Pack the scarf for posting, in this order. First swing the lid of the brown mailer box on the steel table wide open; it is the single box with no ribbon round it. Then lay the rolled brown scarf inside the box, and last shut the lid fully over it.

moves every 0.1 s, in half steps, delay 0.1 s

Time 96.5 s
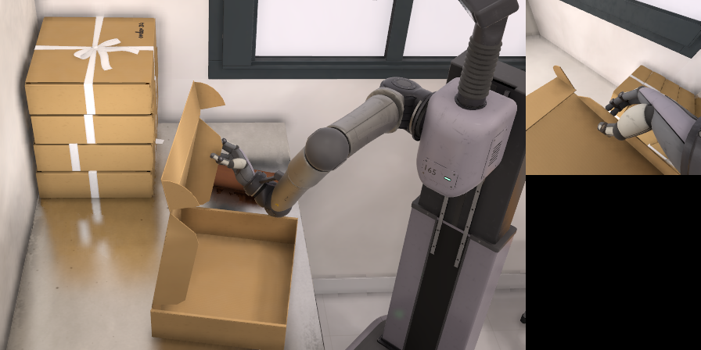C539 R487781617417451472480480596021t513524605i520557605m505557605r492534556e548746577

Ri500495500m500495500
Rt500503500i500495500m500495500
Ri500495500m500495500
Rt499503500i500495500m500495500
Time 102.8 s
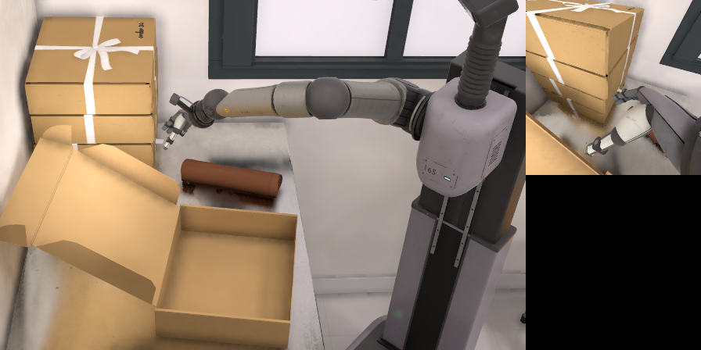C539 R462790641443581483497518598081t513489603i520589604m505590606r492534555e547721587

R597542580510512451500
R595544580510512451500
R595544580510512451500
R595546580512512452500
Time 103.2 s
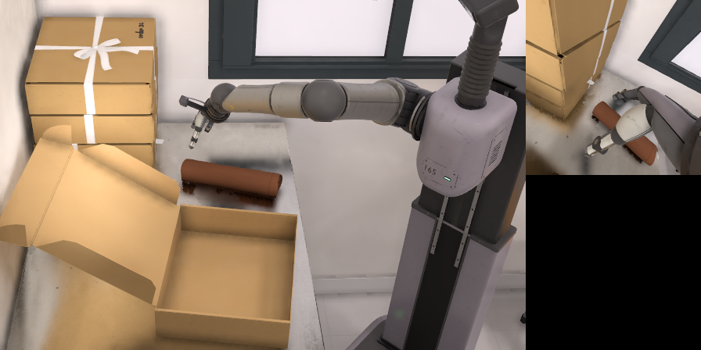C539 R476796653463592490506513599081t513489603i520589604m505590606r492534555e545723588

R593546579512512453500
R590556576512512453500
R584570569509510457500
R565594553506508467500
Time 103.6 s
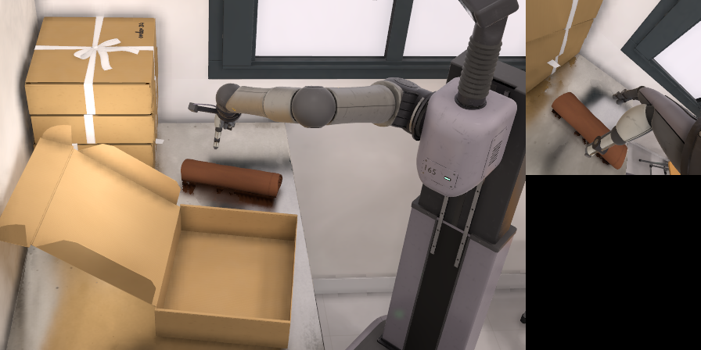C539 R493806667490600498516503599081t513489603i520589604m505590606r492534555e539731591

R543612534
R522610518502502490500
R511592507
R506560501
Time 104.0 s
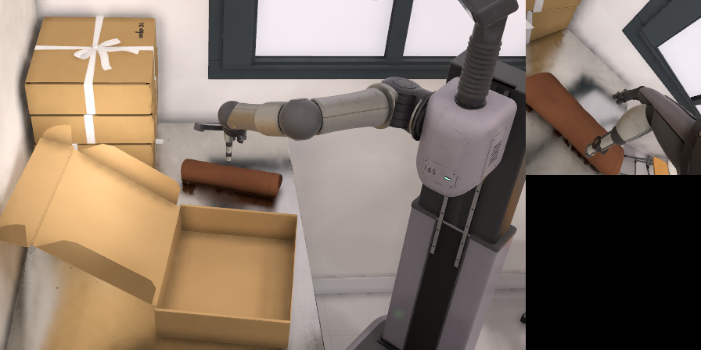C539 R498821671500600500518500598081t513489603i520589604m505590606r492534555e535739594

hold
hold
hold
hold
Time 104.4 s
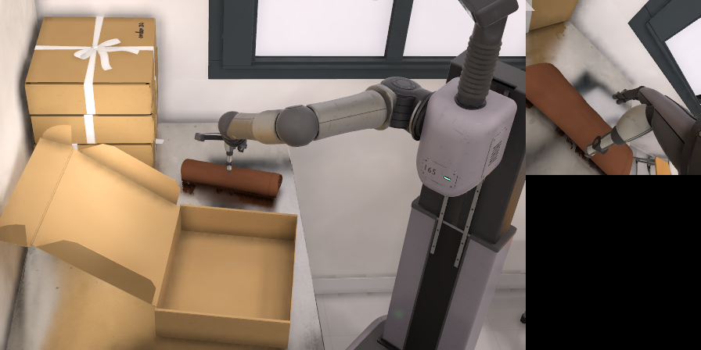C539 R499827671500600500518500598081t513489603i520589604m505590606r492534555e533744595

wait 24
R500524498
R501548496
R501570494
R501576494
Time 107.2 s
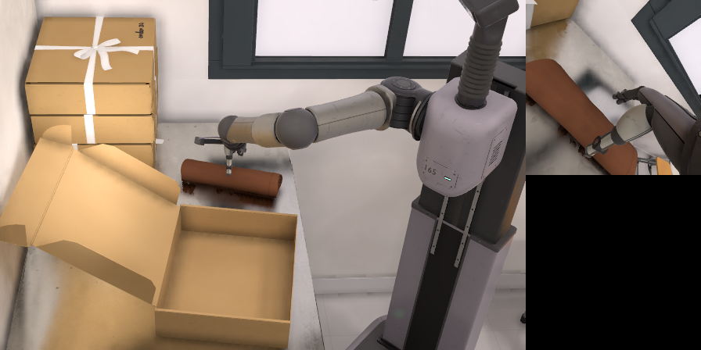C539 R499831671500600500518500598081t513489603i520589604m505590606r492534555e533747595

R501572496
R502562499
R502542500
hold
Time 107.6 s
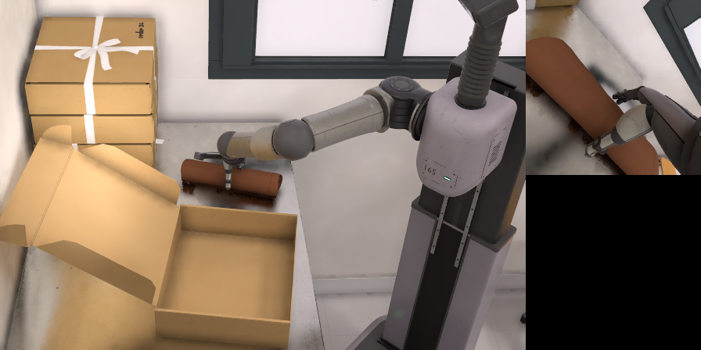C539 R498844670500600500518500598081t513489603i520589604m505590606r492534555e532757597

hold
R502500499500502500500t500509501i500493501m500496499
Rt500516501i500485501m500488499
Rt500515501i500486501m500488500
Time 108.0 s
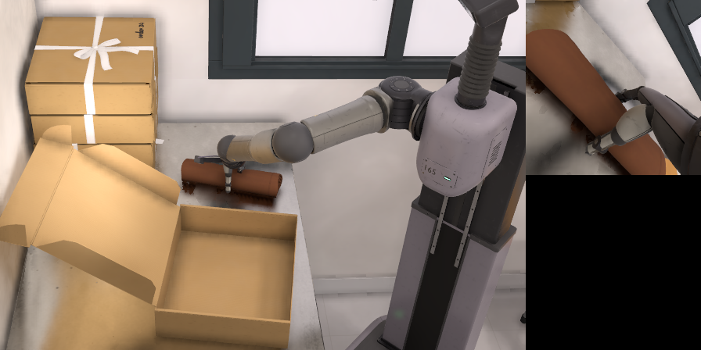C539 R498845670500600500518500598080t513494604i520585605m505587605r492534555e532757597

Rt500512500i500488500m500487500
Rt500513500i500489500m500488500
Rt500514500i500489500m500488500
Rt500512500i500488500m500488500
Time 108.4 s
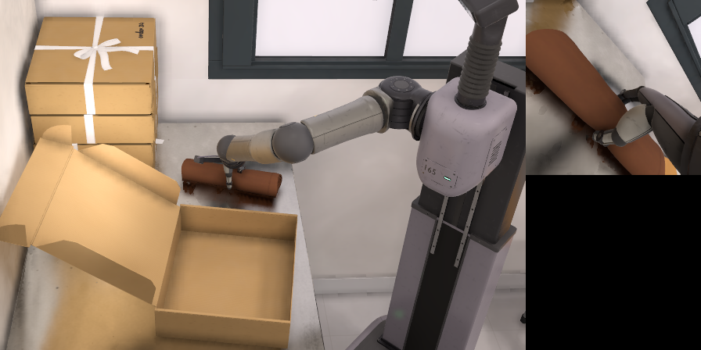C539 R498845670500600500519500598048t513510605i520569606m505571605r492534555e532758597

Rt500504500i500495500m500489500
Rt500503500i500494500m500495500
Rt500504500m500495500
hold
hold
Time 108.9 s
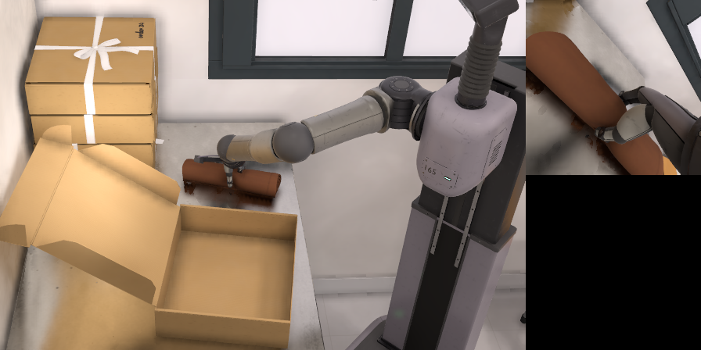C539 R499844670500600500519500598035t512515605i520561606m505562606r492534555e532757597

Rt500506499i499495499m500497499
Rt501511498i499492499m500494498r500500498
Rt501517496i499490498m500492497
Rm500492497r500500498
Ri499492498r500500498
Rt501513497r500500498
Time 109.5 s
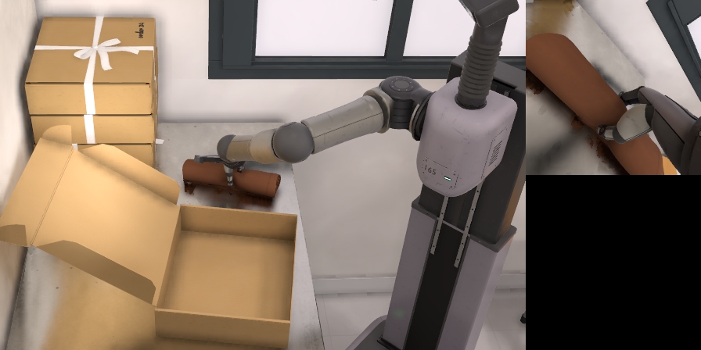C539 R499844670500600500519500598027t513519604i520557605m506559604r492534552e532757597

Rm499495499r500500498
Rt501512498r500500498
Ri499494499r500500498
Rt500511498m500495499r500500498
Rt500510498m500496499r500501498
Rt500509498i500494499r500501498
Rt500508499i500495499m500497500
R502486499t500507499i500496499r500501500
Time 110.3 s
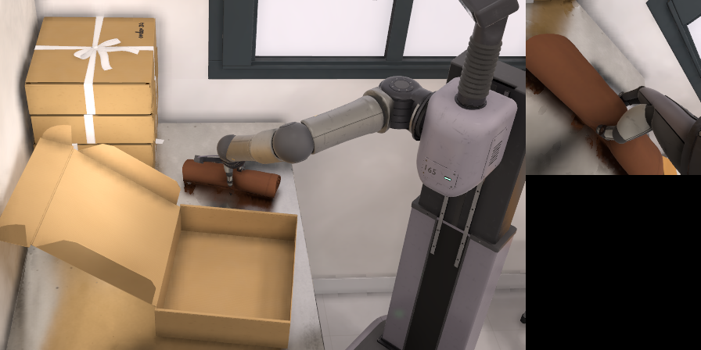C539 R499844670500600500519500598028t513518604i520557605m505559605r492535548e532757597

R502460499500504500500t500507499
R500424498500508500500t500507499m500498499r500500501
R500390500500512500500t500506499
R502366499500514500500r500499502
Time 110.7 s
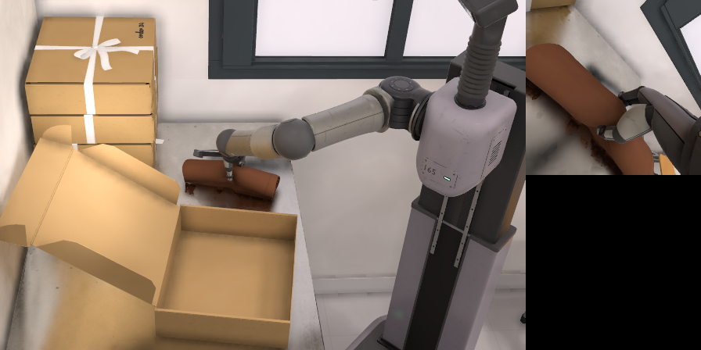C539 R498838670500600500521500598029t513517605i520558605m505559605r492535549e532754596

R504354499500516500500
R505354487500520500500t501508499m500497499
R508362467500528500500t501509498i499495499m500496499e530434470
R512388435500536500500r500501499
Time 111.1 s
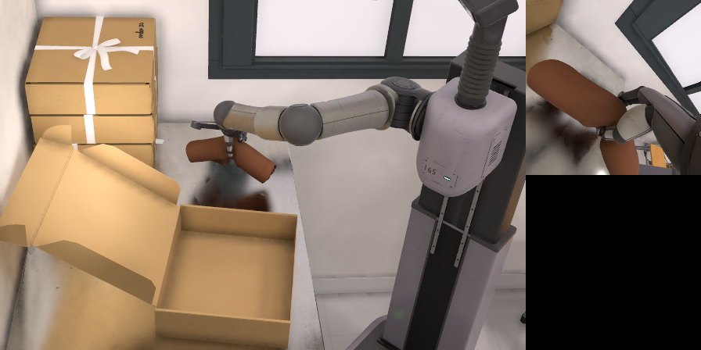C539 R498816669500600500530500595029t512517605i520557605m505559605r492535550e535742593

R516422403500544500500r500501498
R518456381500548500500
R519478367500550500500t502509499
R519492360500552498500m500496499r500500499
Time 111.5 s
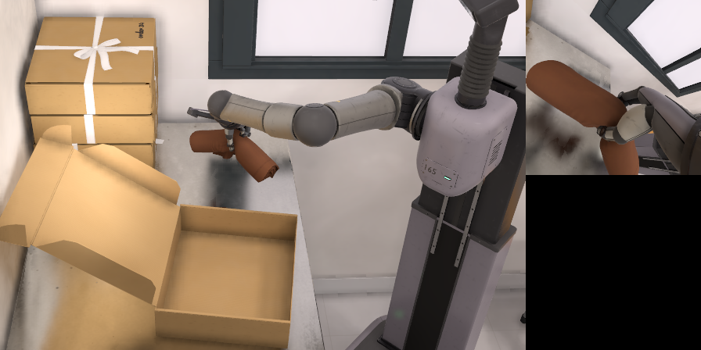C539 R501803652499600500554501584028t511518604i520557605m505559605r492536549e543737583

R519496358500552498500
R521500359498552500500
R521500359498552500500t502507499m500497499
R521500359498552500500t502506499i500496499r500500501
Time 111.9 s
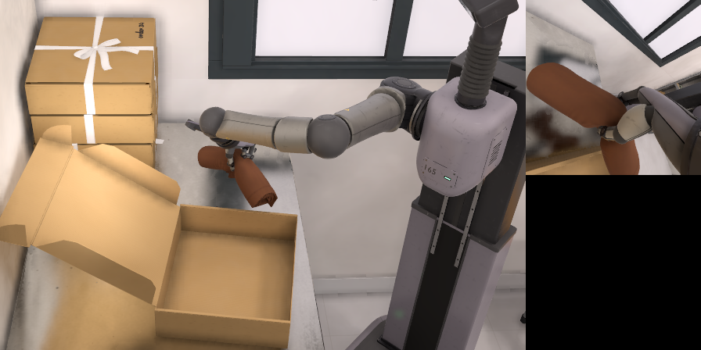C539 R503803633499600500573500569028t510518604i520557605m505559605r492536548e548738578

R522498357498552500500i500497499m500498499
R522498357498552500500t503505500m500498500r500499502
R521498359500552500500r500499502e516480494
R521498359498552500500t503506499e507464504
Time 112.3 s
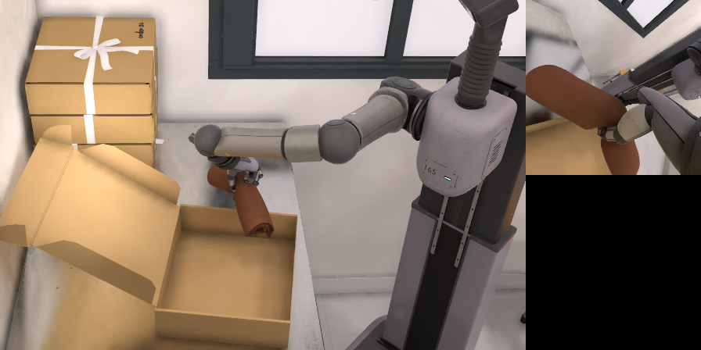C539 R506803610499600500589501546029t510517604i521557605m506559605r492535549e553739574

R521498359498552500500i499497500e501452513
R520508363498550500500t503505499e494462515
R519528369498548500500r500500501e489486512
R517560393500540500500e484516506
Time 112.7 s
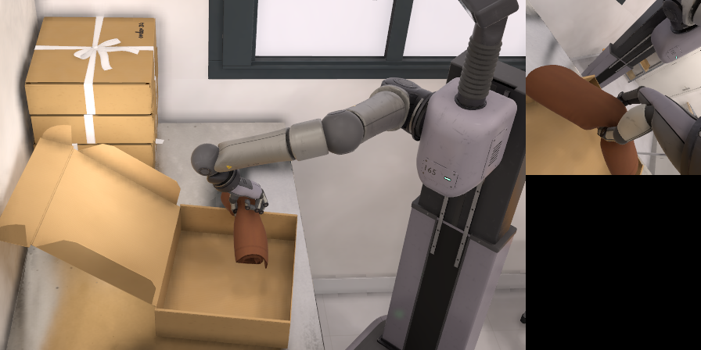C539 R508804588500600500598500520029t510517604i520557606m506560606r492535550e554733575

R512596427t503505500
R507624463500516500500i500498499r500499501
R504638484t503504500m499498499
R503632497r500500501
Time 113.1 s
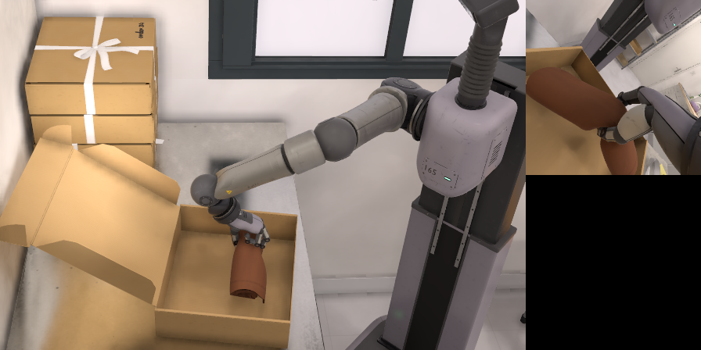C539 R510819577500600501600500506029t509517605i520557605m506559606r492534552e551738576

R502614500r500500501
R502594500498500501500t503505499
R504576501t503507499i499496499m500497499
R504554501m500496499r500500499
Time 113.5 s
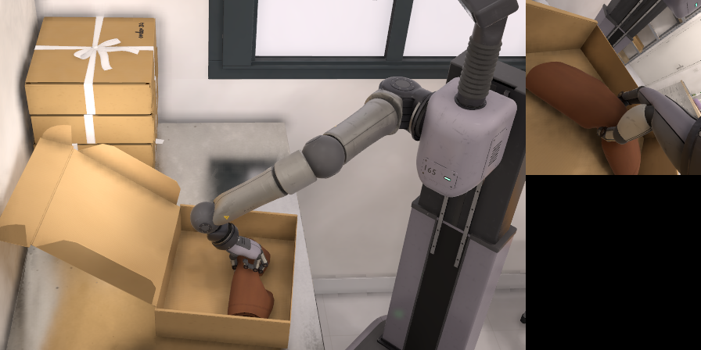C539 R510838576500600500600500505029t510517604i521557605m505560605r492534552e547751578

R504532501t503509499i499495499r500501498
Rt503510499m500495499r500500498
Rr500500498
Rt503508499m500497499r500501498
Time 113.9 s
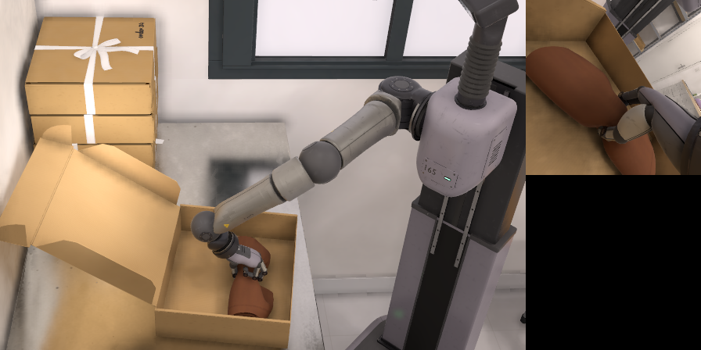C539 R510843576500600500600500505027t510518605i520556605m506558605r492534550e546757580

Rt503506499i499497500r500501499
Rt502505499
Ri500498500m500498500r500499502
Rt502504500
Rm499499500r500499503
hold
Rt502504500i499498500r500500502
Rt502499500i500505500m500504500r500500502
Rt502489500i500516500m500515500r500500502
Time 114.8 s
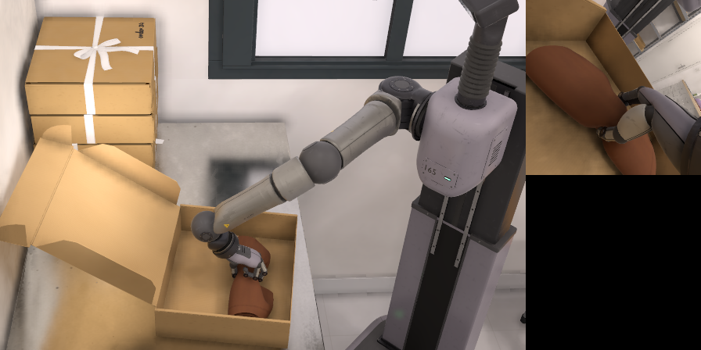C539 R510843576500600500600500505030t511516605i520557606m505559606r492534552e546757579

Rt502482500i500523500m500521500r500500503
Rt501483499i499519499m500519499
Rm500510499
Rt500496499
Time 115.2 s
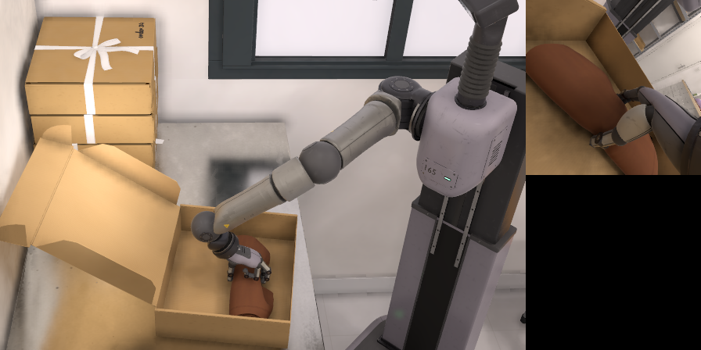C539 R510843576500600500600500505069t512499605i520580606m505581606r492534555e546757580

Ri500501500
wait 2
R502472500t500498500i500502500m500502500
R502442500t500499500i500501500m500501500
R502404499
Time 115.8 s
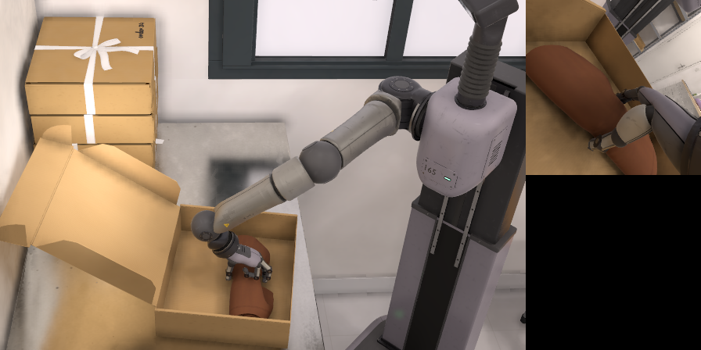C539 R510842576500600500600500505075t512496604i520583605m505583605r492534556e546756579

R504378499t500504500i500496500m500496500
R504362499t500508501i500497500m500497500r500500499
R502356500t500504500i500497500m500497500r500499500
R497356505501496502500t500506500i500498500m500497500
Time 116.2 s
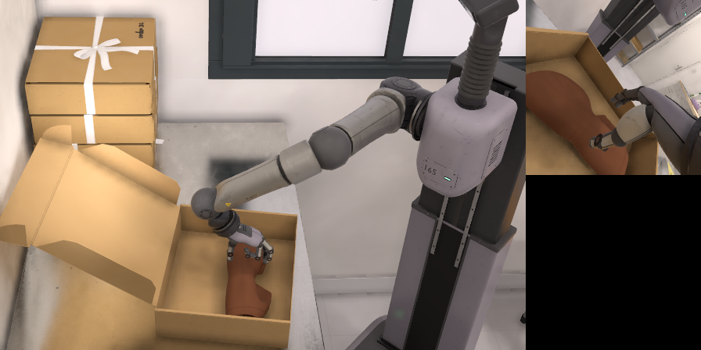C539 R510823576499600500600501505067t512500605i520580605m505580605r492534555e549744576

R489360512503490505500t501514500i500493501m500492500r500500498
R472380522505480512500t500502500i500499500m500499500r500501500
R457406532508470517500t500509500i500494500m500495500r500501499
R445436540509464521500t500495500i500499499m500499500r500500501
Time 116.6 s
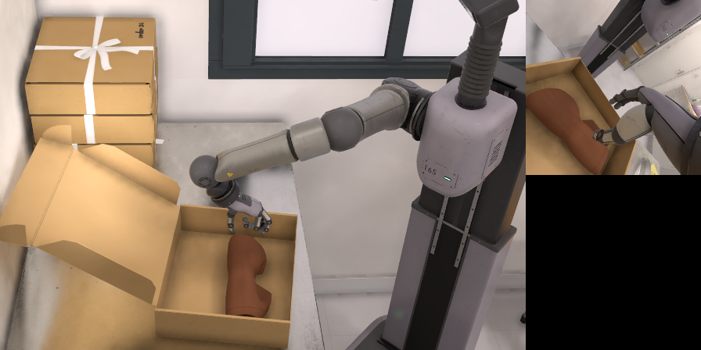C539 R507803578496600501599504511055t513508605i520576606m505576605r492534555e553732576

R440456543511460523500t500497500m500498500
R437470544510460525500i501500500
R437474544510458527500i500499500m500499500
R437476544510458527500
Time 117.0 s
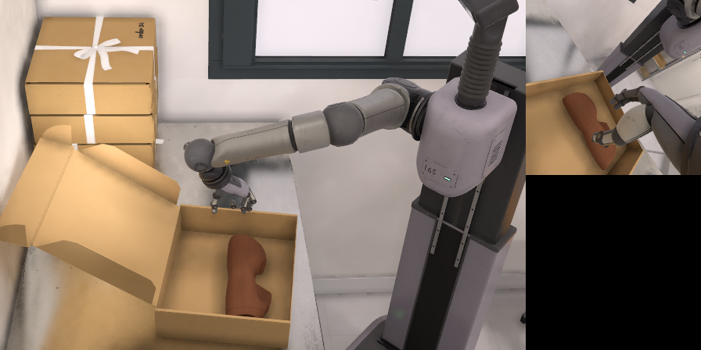C539 R497795585483598504593515532056t513506605i520574605m505574605r492534555e554729577

R437476544512458528500t500499500
R437476544512458526500t500504500i500498500m500498500
R437478546512458526500t500501500
R437478546510458525500t500504500i500497500m500497500
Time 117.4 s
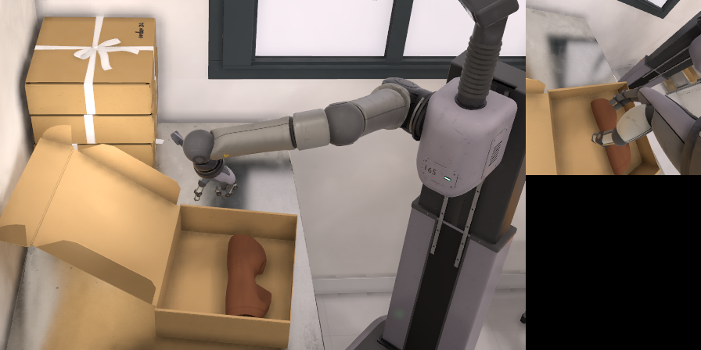C539 R486792592468595504581525554053t513507605i520572605m505572605r492534555e554729577

R437478546510458527500t500500499i500499500m500499500
R437476546510458527500t500503500i500498500m500498500
R437476546510458527500t500499500i500499500m500499500
R437476546510458525500t500499500i501500500
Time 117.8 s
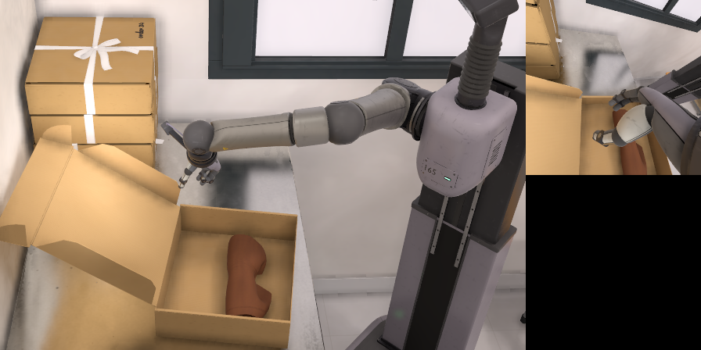C539 R475789599455589500562532572049t513509604i520570605m505570605r492534555e554728577

R437476546510458525500t499500500i501500500
R437476546510458525500t500501500i500500501
R436478548510460527500t500501500i500499500
R436478548512460528500t500501500m500499500e489496512
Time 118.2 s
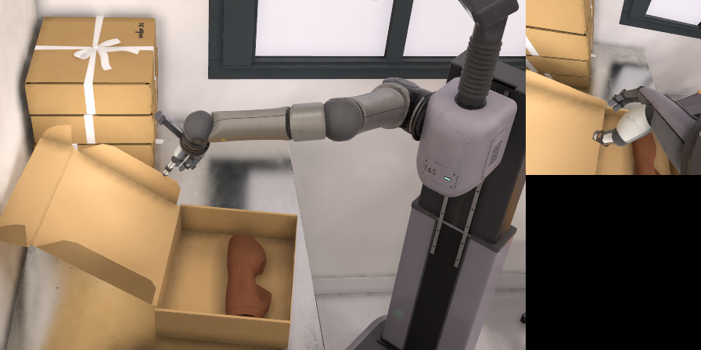C539 R463785607443582491536534587049t512509605i520570606m505570605r492534555e553726579

R436478548512460528500i500501500e483494516
R436476548512458528500t500505500i500499500m500497500e480488524
R436476548510458525500t500502500m500499500
R436476548510458525500t500504500i499497500m500498500
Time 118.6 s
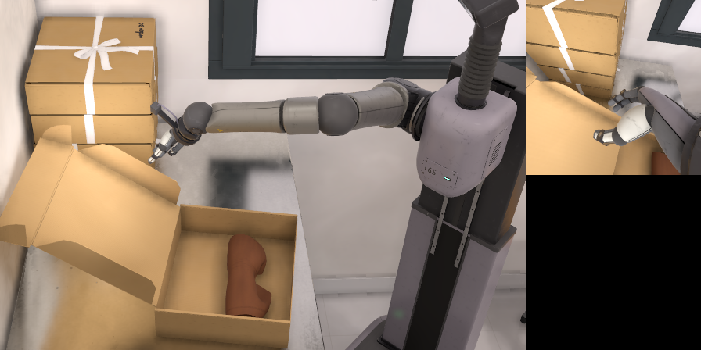C539 R453782614435574483514533593046t512511605i520569606m505568605r492534555e551726581

R436482548510460525500t500499500i500499500m500499500
R433496545508464525500
R431516538507470520500t500502500i500497500m500498500
R440536526505478514500t500506500m500497500
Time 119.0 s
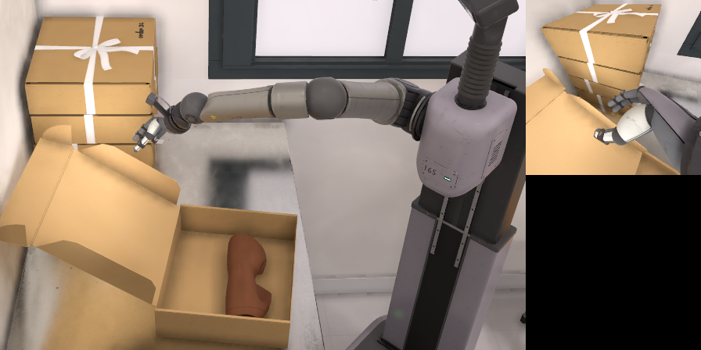C539 R442780621431567472489528595044t512511605i520568605m505567605r492534555e545722588

R451548514t500503500i500497500m500497500
R463550507t500502500
R470544503t501511498i500493499m500494498r500500499
R481530501t500502500i500497500m500497500r500500501
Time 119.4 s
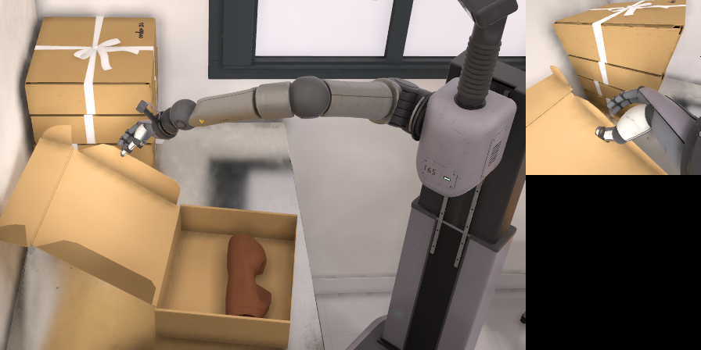C539 R434787623431565468481526595037t513515605i520564605m505564605r492534555e538726595

Rt500507499i500496499m500496499r500500499
Rt499496501i500501500m500501501r500500501
hold
hold
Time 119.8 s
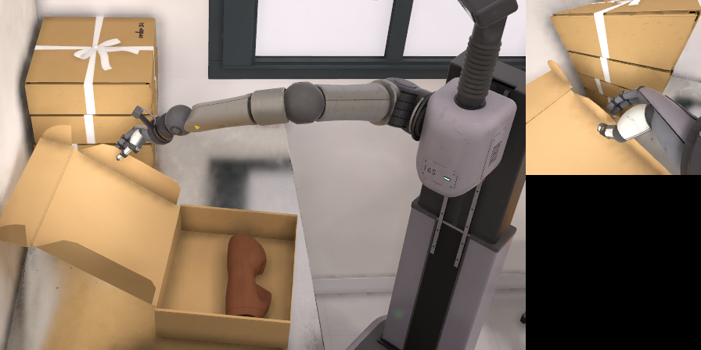C539 R432790624430565468481526595028t513520604i520561605m505561605r492534555e535731597

Rt500504500i500497500m500496500
Rt500506500i500496500m500495500
Rt500506500i500496500m500495500
Rt500505500i500496500m500495500
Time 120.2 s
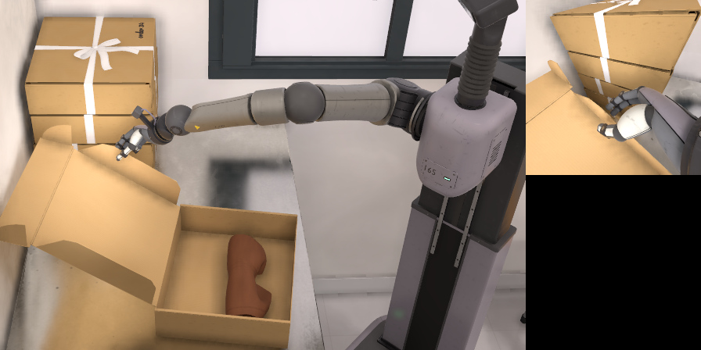C539 R432790624430564468481526595024t512522605i520558605m505558605r492534556e535731597

Rt500505500i500496500m500495500
Rt500505500i500496500m500495500
Rt500505500i500496500m500495500
Rt500505500i500496500m500495500
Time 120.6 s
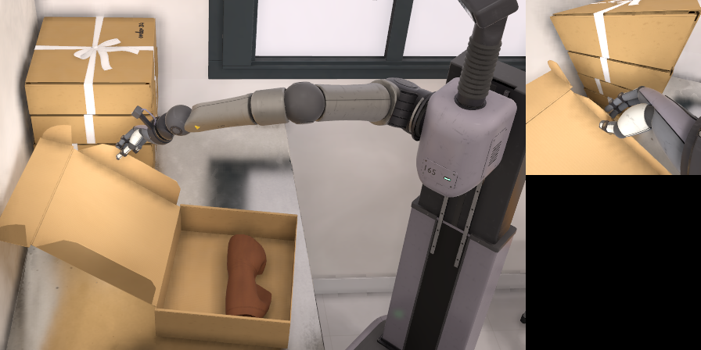C539 R432790624430564468481526595013t512527605i520554605m505552605r492534556e535731597

Rt500505500i500496500m500495500
Rt500505500i500496500m500495500
Rt500506500i500496500m500495500
Ri500496500m500500499
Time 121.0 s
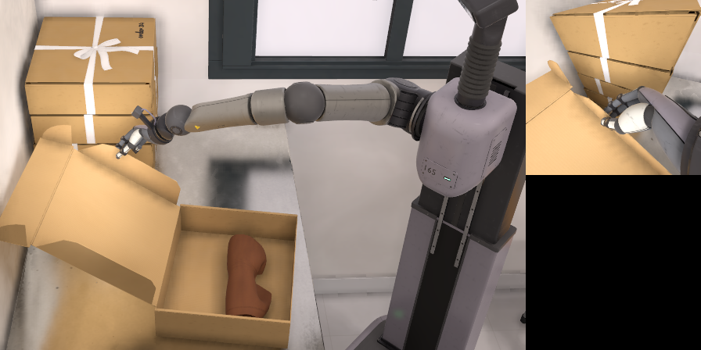C539 R432790624430564468481526595003t513533605i520549605m505547606r492534556e535731597

R504496499500500502500t500501499i500495500
R515490498500500508500i500495500
R527480499501500519500t500507498i499499499m500496499r500500499
R542468496503500530500t501513496i498497498m500494498r500500498
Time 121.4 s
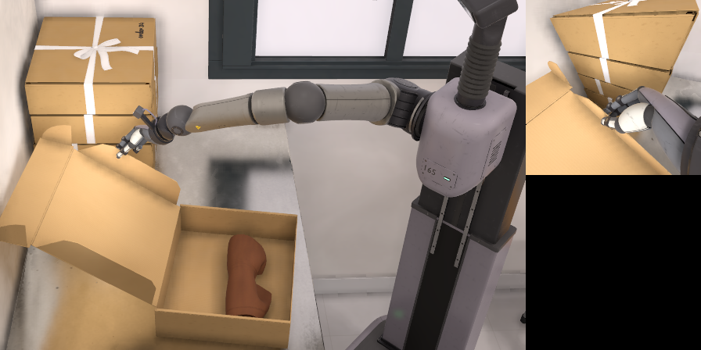C539 R432790624429563468481526595001t513533605i521546606m505547605r492534556e536730596

R557460496503500538500t502517494i498495497m500492497
R565458496504500542500r500500497
R569460495503502544500t502515495
R572466493503500544500r500500498
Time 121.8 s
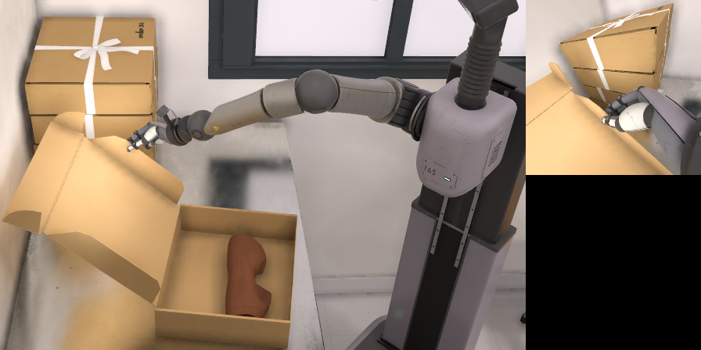C539 R440784623418548470476520595000t513535605i520546605m506547605r492534553e541721594

R574470494503500544500r500500498
R576474492503498546500
R576478492505500547500m499491496r500500498
R578484493505500547500
